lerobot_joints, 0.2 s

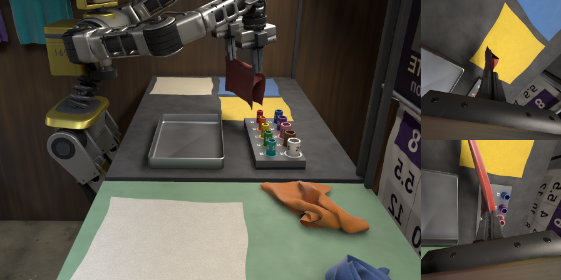R joints 101 31 -81 70 92 -100 -75, 559 -185 207, 13 6 -99, 90 41 14, 2. L joints 121 2 -108 70 -63 86 -2, 483 -22 206, 12 5 -99, 90 42 13, 2. Torso joints 369. Base. Camera 465 -1351 507, -3 91 -42, 100 4 1
{"right_j1.pos": 101.0, "right_j2.pos": 31.0, "right_j3.pos": -80.6, "right_j4.pos": 69.7, "right_j5.pos": 91.7, "right_j6.pos": -99.6, "right_j7.pos": -75.2, "right_grip.pos": 2, "left_j1.pos": 120.5, "left_j2.pos": 2.1, "left_j3.pos": -107.8, "left_j4.pos": 70.5, "left_j5.pos": -63.5, "left_j6.pos": 86.0, "left_j7.pos": -2.3, "left_grip.pos": 2, "t1.pos": 368.8, "forward.pos": 0.0, "left.pos": 0.0, "turn_left.pos": 0.0}

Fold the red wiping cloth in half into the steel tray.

{"right_j1.pos": 101.0, "right_j2.pos": 30.9, "right_j3.pos": -80.6, "right_j4.pos": 69.5, "right_j5.pos": 91.6, "right_j6.pos": -99.5, "right_j7.pos": -75.3, "right_grip.pos": 3, "left_j1.pos": 120.6, "left_j2.pos": 2.1, "left_j3.pos": -107.8, "left_j4.pos": 70.6, "left_j5.pos": -63.5, "left_j6.pos": 86.1, "left_j7.pos": -2.2, "left_grip.pos": 3, "t1.pos": 368.8, "forward.pos": 0.0, "left.pos": 0.1, "turn_left.pos": 0.0}
